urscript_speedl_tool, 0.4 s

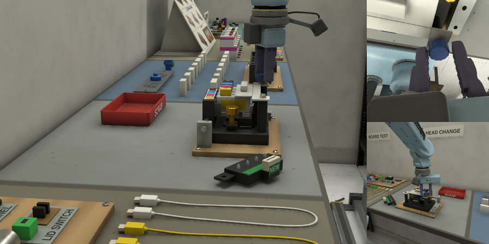R 153 183 970, 0 100 0, -29 0 96, 27. Base. Camera 1141, 0 27 96, 100 1 0

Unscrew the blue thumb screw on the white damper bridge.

speedl(in_tool([0.024, 0.005, 0.000, 0.00, 0.00, 1.83]), a=5)
rq_move(159)
set_base([0.000, 0.000, 0.000])
